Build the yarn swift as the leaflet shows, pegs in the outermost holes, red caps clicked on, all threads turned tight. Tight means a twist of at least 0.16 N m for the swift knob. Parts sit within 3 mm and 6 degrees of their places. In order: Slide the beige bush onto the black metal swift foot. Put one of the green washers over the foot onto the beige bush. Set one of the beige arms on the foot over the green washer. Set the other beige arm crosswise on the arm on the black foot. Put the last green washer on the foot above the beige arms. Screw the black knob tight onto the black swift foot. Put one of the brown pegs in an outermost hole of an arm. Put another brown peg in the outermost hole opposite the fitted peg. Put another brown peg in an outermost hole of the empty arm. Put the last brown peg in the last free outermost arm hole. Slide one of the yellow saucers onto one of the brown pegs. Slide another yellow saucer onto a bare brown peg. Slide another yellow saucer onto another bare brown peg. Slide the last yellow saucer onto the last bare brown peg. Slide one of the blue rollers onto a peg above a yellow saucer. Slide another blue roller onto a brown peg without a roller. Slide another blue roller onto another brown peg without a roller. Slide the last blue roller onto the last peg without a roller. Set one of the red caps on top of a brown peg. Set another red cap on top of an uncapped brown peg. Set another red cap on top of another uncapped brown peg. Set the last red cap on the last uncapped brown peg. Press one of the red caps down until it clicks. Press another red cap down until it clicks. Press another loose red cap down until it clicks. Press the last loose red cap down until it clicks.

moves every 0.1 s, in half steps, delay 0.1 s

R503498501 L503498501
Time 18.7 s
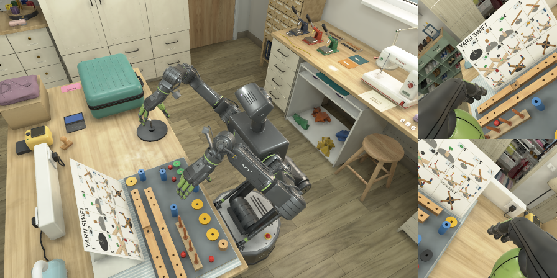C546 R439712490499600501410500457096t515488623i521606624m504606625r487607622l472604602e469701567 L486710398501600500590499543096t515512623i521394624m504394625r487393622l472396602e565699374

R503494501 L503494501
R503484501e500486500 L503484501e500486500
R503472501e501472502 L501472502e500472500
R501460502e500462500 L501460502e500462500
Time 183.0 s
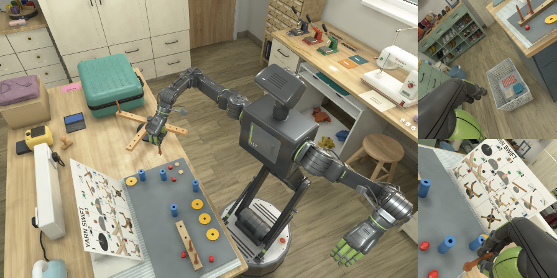C546 R442734477497600495442494419000t515540624i524556626m506552624r490543556l478542551e482706569 L617732351501600500586499552096t515512623i521394624m504394625r487393622l472396602e676734401

R542502603500512500500e613520563
R545502601500512500500e620522551
R547502600502512499500e624526542
R547502598500512500500e623530526
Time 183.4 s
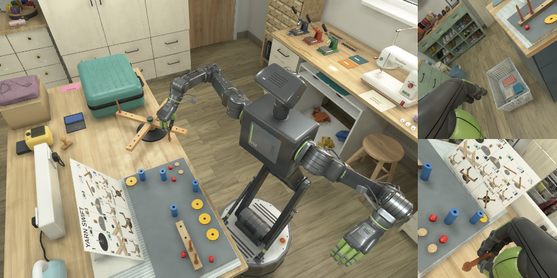C546 R453735503495600495434493425000t515540624i524556626m506552625r490543556l478542551e514712585 L617732351501600500586499552096t515512623i521394624m504394625r487393622l472396602e676734401

R545504594499510498500e621532515
R542506585499510498500e606526501
R530514561502508499500e580524496
R518520538502504499500
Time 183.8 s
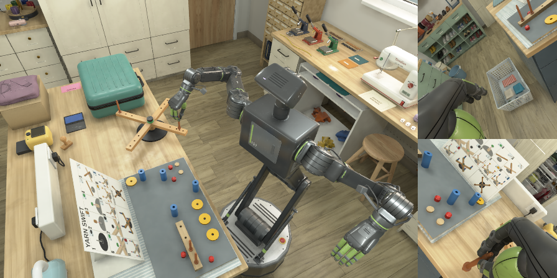C546 R462736521495600494429492430000t515540624i524556626m506552625r490543556l478542551e534717586 L617732351501600500586499552096t515512623i521394624m504394625r487393622l472396602e676734401

R507514519502502499500
hold
hold
hold
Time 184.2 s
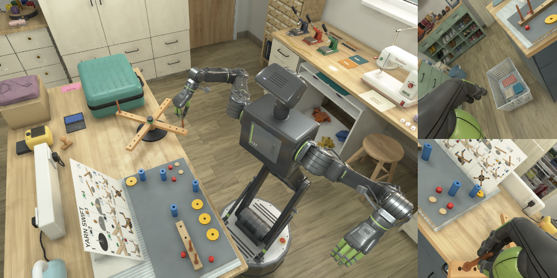C546 R465739526495600495427493432000t515540624i524556626m506552625r490543556l478542551e541720585 L617732351501600500586499552096t515512623i521394624m504394625r487393622l472396602e676734400

hold
hold
R498500497
R497500495
R495500496
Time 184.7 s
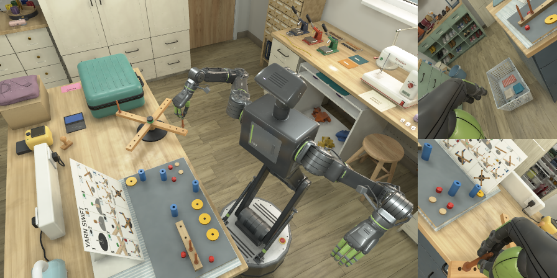C546 R465739526495600495427493432000t515540624i524556626m506552625r490543556l478542551e541719585 L617732351501600500586499552096t515512623i521394624m504394625r487393622l472396602e676734401

hold
hold
hold
R499508498499500498500
R501514497501500497500m500500501
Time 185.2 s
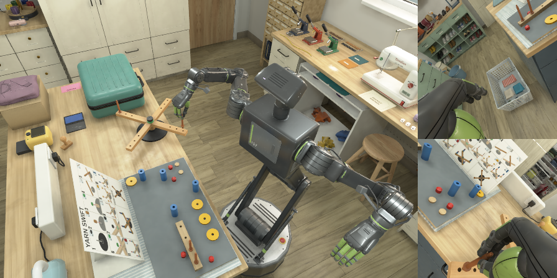C546 R464739526495600495427493432000t515540624i524556626m506552625r490543556l478542551e541719586 L617732351501600500586499552096t515512623i521394624m504394625r487393622l472396602e676734401

R499514498
R498510497
R498506497499500498500
hold
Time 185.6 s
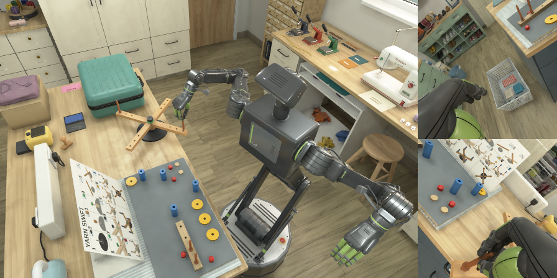C546 R465742525496600495427494432000t515540624i524556626m506552626r490543556l478542551e541719585 L617732351501600500586499552096t515512623i521394624m504394625r487393622l472396602e676734401

hold
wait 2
R496500500502500503500
R494504501503500505500
R493508500
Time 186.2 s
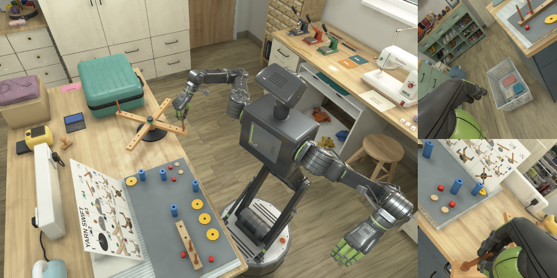C546 R464742525496600495427494432000t515540624i524556626m506552626r490543556l478542551e541719585 L617732351501600500586499552096t515512623i521394624m504394625r487393622l472396602e676734401

R492512498
R492512498
R495510499
hold
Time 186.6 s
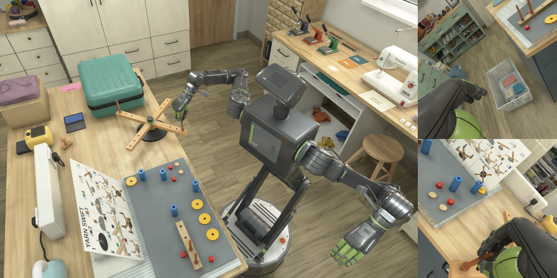C546 R463745526494600496427493432000t515540624i524556626m506552626r490543556l478542551e541720585 L617732351501600500586499552096t515512623i521394624m504394625r487393622l472396602e676734401

hold
hold
R500504500
R502508499
R502510499
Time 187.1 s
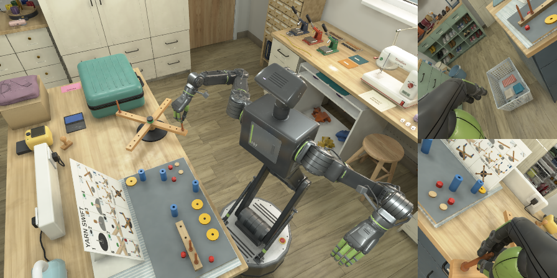C546 R463746526494600496427493432000t515540624i524556626m506552626r490543556l478542551e542720585 L617732351501600500586499552096t515512623i521394624m504394625r487393622l472396602e676734401

R499508498
R497504499
hold
hold
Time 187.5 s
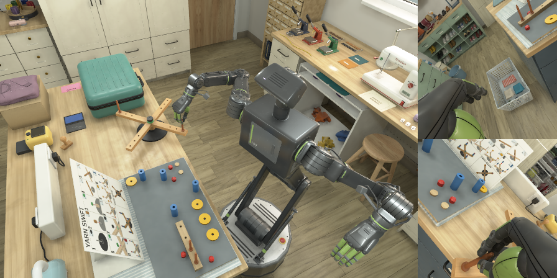C546 R463747526494600496427493432000t515540624i524556626m506552626r490543556l478542551e543720585 L617732351501600500586499552096t515512623i521394624m504394625r487393622l472396602e676734401

Rt501507498i498491497m500499499
Rt501505498i499493497
R499500498t500502499i499498499m500499500
R499502498t500499500i500502500m500501501
Rt500497500i500504500m500504500
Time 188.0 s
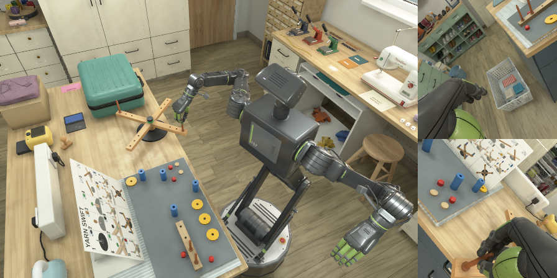C546 R464747526494600496427493432000t515539624i524556625m506552625r490543556l478542551e543720585 L617732351501600500586499552096t515512623i521394624m504394625r487393622l472396602e676734401

R497498499t500495500i500505500m500506500
R496482498t500486500i499513499m500518499r500498504l501498502e494504501
R497466495t500489500i499510500m500514500r500499503l501498503
R490444483500498500500i500506500m500509500r500498507l500498506
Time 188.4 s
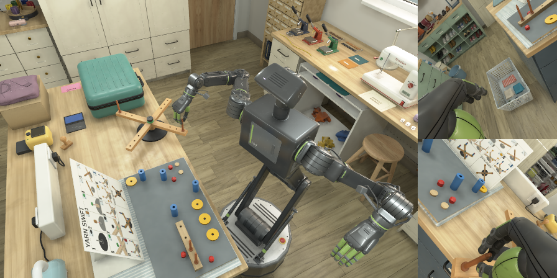C546 R464746525494600496427493432014t515533624i524563625m506560625r490542556l478541552e542721585 L617732351501600500586499552096t515512623i521394624m504394625r487393622l472396602e676734401

R483432464500496500500r500499504
R470448434502492499500i500499500e404470504
R457472409502490499500r500500502l501500502
R451492399500490500500
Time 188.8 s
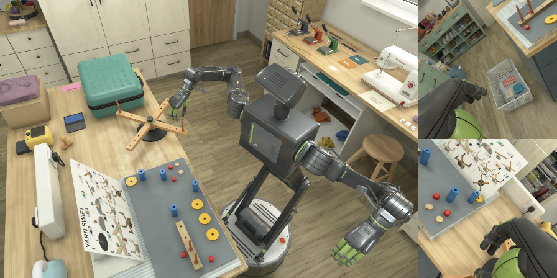C546 R460734518494600496429493430028t515525624i524569625m506569625r490540562l478539557e528715586 L617732351501600500586499552096t515512623i521394624m504394625r487393622l472396602e676734400

R453502395500490500500r500500502l501500502
R456506396500490500500r500500502l500500501
R457506395500488500500
R459506394500488500500
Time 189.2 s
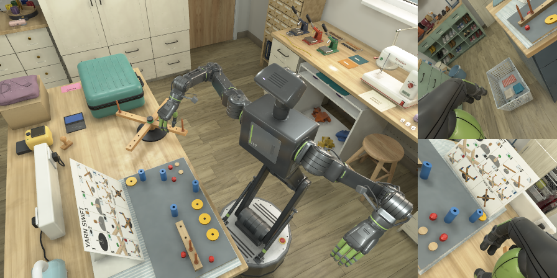C546 R449734492496600497436495423028t515525624i524568625m506569625r490540565l479539559e495707577 L617732351501600500586499552096t515512623i521394624m504394625r487393622l472396602e676734401

R464506393500488500500
R467506391500488500500
R469506390500488500500
R474506392500488500500
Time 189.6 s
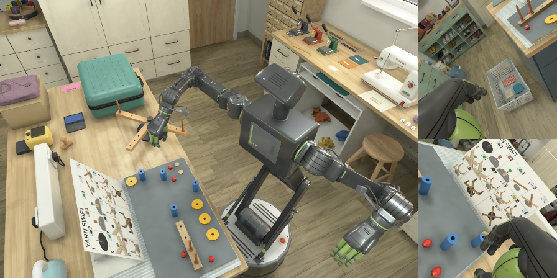C546 R443735472497600497443496418028t515525624i524568625m506569625r490540565l479539559e478706565 L617732351501600500586499552096t515512623i521394624m504394625r487393622l472396602e676734401

R480506390500488500500e436496410
R487506389500486500500e444492408
R493506388500486500500e451494403
R503506389500486500500
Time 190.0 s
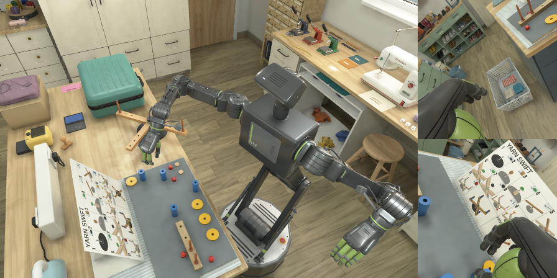C546 R438736444498600498452497412028t515525624i524568625m506569625r490540566l479539559e459705538 L617732351501600500586499552096t515512623i521394624m504394625r487393622l472396602e676734401

R511504391498486501500
R519504393500484500500
R527504395500484500500
R538504397500486500500e491496407
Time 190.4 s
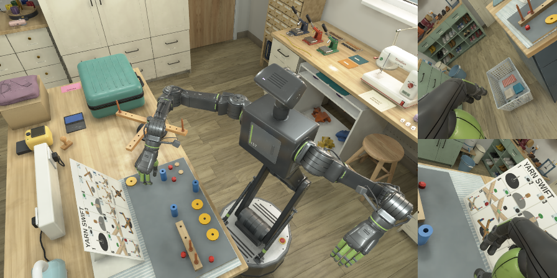C546 R441738420499600498463498407028t515525624i524568625m506569625r490540566l479539559e454705516 L617732351501600500586499552096t515512623i521394624m504394625r487393622l472396602e676734401

R547506399500486500500e498494403
R552504405500486500500e503496409
R559504408500486500500e510500408
R564504412500486500500e515496414
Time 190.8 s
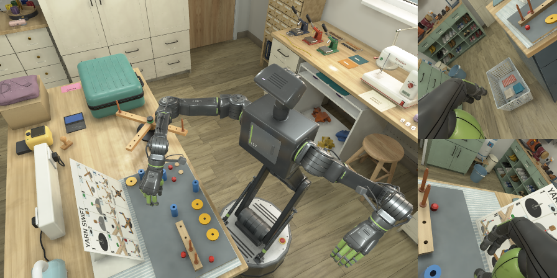C546 R452739398499600499473499404028t515525624i524568625m506569625r490540566l479539559e454704495 L617732351501600500586499552096t515512623i521394624m504394625r487393622l472396602e676734401

R568506415499486498500
R571504417499486498500
R573502420498486501500
R570506427500488500500
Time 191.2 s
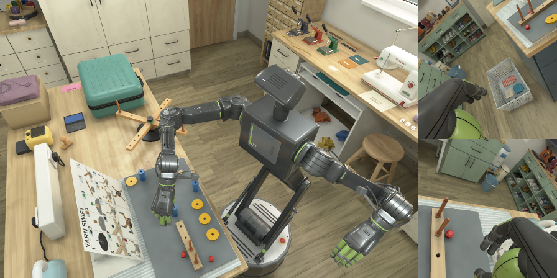C546 R465740380500600500482500402028t515525624i524568625m506569625r490540566l479539559e458704480 L617732350501600500586499552096t515512623i521394624m504394625r487393622l472396602e676734400

R567508436500488500500
R551514453500492500500
R532518471500494500500e521504469
R514512489 Le500494504
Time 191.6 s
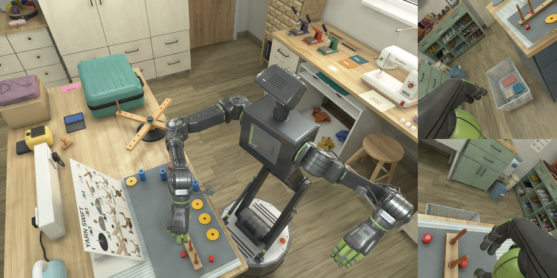C546 R479743366500600501491501400028t515525624i524568625m506569625r490540566l479539559e466705465 L617732350501600500586499552096t515512623i521394624m504394625r487393622l472396602e676734400

hold
hold
hold
hold
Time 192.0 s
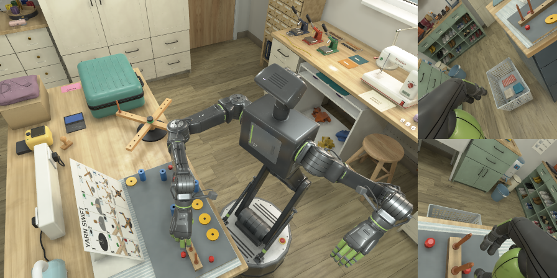C546 R481745364500600501492501400028t515525624i524568625m506569625r490540566l479539559e467705463 L617732351501600500586499552096t515512623i521394624m504394625r487393622l472396602e676734401

hold
R502496503
R503494505
hold
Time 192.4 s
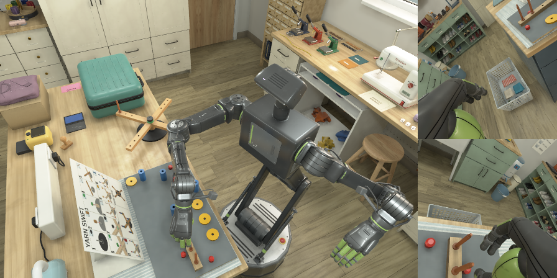C546 R481745364500600501492501400028t515525624i524568625m506569625r490540566l479539559e467705463 L617732351501600500586499552096t515512623i521394624m504394625r487393622l472396602e676734401

hold
hold
R502512508498506501500t500499500
R507528512498510501500t500504500i500498500m500498500l500500499
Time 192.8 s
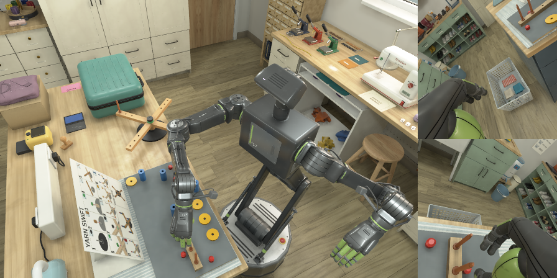C546 R481745364500600500491500400028t515525624i524568625m506569625r490540566l479539559e467705463 L617732351501600500586499552096t515512623i521394624m504394625r487393622l472396602e676734401

R506540510499508498500t500503500i500497500m500497500l501500500
R501544506t500502500i500498500m500498500
R500536504i500499500m500498500l500500501
R500524504t500502500i500498500l499500500
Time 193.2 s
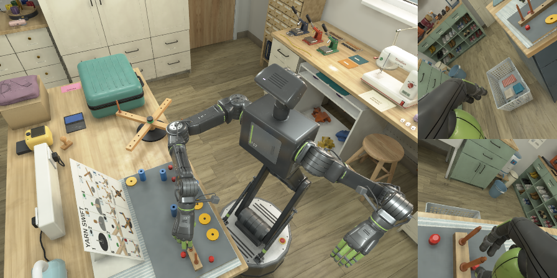C546 R482754366500600500487500401023t515528624i524566625m506566625r490540566l479539559e466709465 L617732351501600500586499552096t515512623i521394624m504394625r487393622l472396602e676734401

R499510503t500500501i500499500
R501502502t500502500i500498500m500498500l500500499
Rt499500500i500501500m500500501l501500500
Rm500501500
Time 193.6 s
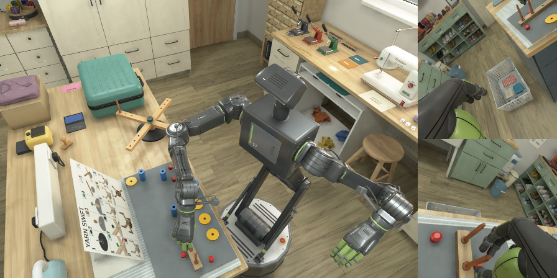C546 R482756365500600500487500401021t515529624i524565625m506565626r490540566l479539559e466711465 L617732351501600500586499552096t515512623i521394624m504394625r487393622l472396602e676734401

Rt500499500m500501500
hold
R498498504
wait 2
R500498504
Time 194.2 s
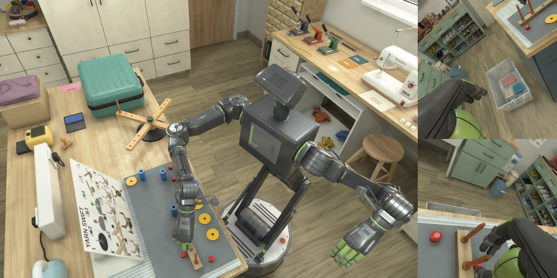C546 R482756366500600500487500401022t515528624i524565625m506565625r490540566l479539559e466711465 L617732351501600500586499552096t515512623i521394624m504394625r487393622l472396602e676734401

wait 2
R501500502t500504500i500495500m500495500
hold
R502498503t500504500i500495500m500495500
Rt500504500i500495500m500495500
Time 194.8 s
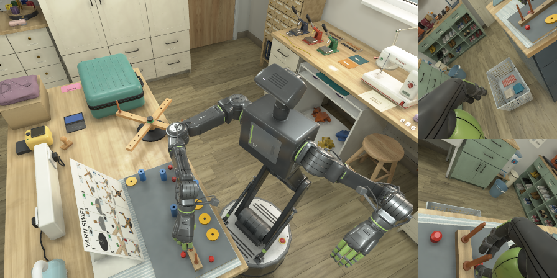C546 R482757366500600500487500401015t515532624i524561625m506561625r490540566l479539559e466711465 L617732351501600500586499552096t515512623i521394624m504394625r487393622l472396602e676734401

Ri500495500m500495500
R499498503t500504500i500495500m500495500
Rt500504500i500494500m500495500
Rt500504500i500494500m500495500
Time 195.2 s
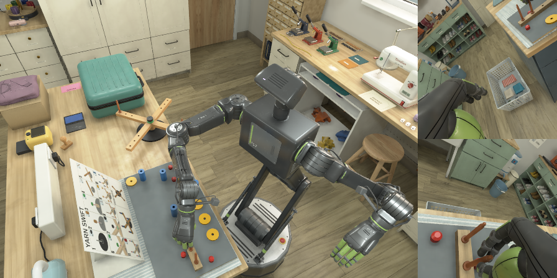C546 R482757366500600500487500401004t515536624i524555626m506555626r490540566l479539559e466711465 L617732351501600500586499552096t515512623i521394624m504394625r487393622l472396602e676734401

Rt500501499i500499499m500499499
R500496504t500506498i499498498m500498498r500500499l500500499
R500484504t501510496i498497497m500497497r500500497l500500497
R499466505i499496498l501500497
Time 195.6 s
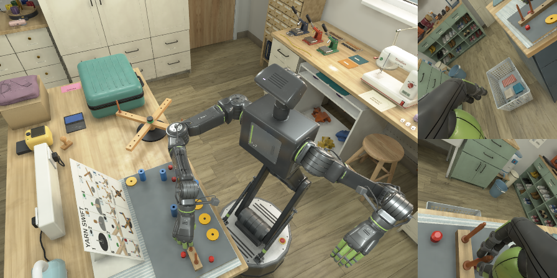C546 R482756366500600500487500401002t515537624i524554625m506554625r490540565l479539559e466711465 L617732351501600500586499552096t515512623i521394624m504394625r487393622l472396602e676734401

R492446514500502500500m500496498r500500497
R484432528500504500500t500508498i499495499r500500497l501501498
R468438555498510501500l500500498
R452452576498514501500r500500497l500500498e465476570
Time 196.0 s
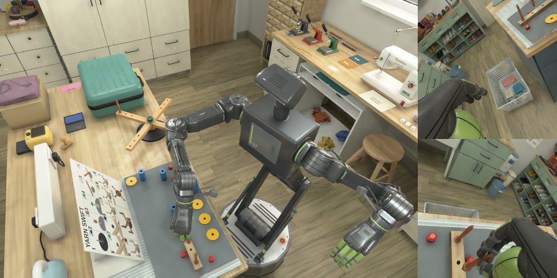C546 R480745370500600500484500401001t515538623i524554625m507553625r491540561l479540555e464706467 L617732350501600500586499552096t515512623i521394624m504394625r487393622l472396602e676734401

R445462587500514500500r500500497l500500498e466480579
R445464587500514500500e471484580
R446470589500514500500r499501498l500501498e477488582
R446472589500514500500e481490589
